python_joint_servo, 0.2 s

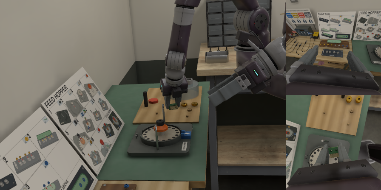R joints -16 24 46 94 -51 33 -28, 384 -196 120, 1 -44 -90, -100 -2 -1, 31. L joints 52 -6 38 123 102 51 13, 400 350 338, 85 -14 -50, -29 -93 -23, 94. Torso joints 784. Base. Camera 699 1215 678, -13 -93 -33, -98 18 -10
right.servo_j([-0.275, 0.426, 0.804, 1.639, -0.893, 0.580, -0.482])
right.gripper.move(0.031)
left.servo_j([0.914, -0.102, 0.661, 2.149, 1.777, 0.898, 0.227])
left.gripper.move(0.094)
torso.move(0.784)
base.move(0.000, 0.000, 0.000)

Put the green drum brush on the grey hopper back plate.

right.servo_j([-0.281, 0.428, 0.811, 1.612, -1.071, 0.526, -0.590])
right.gripper.move(0.021)
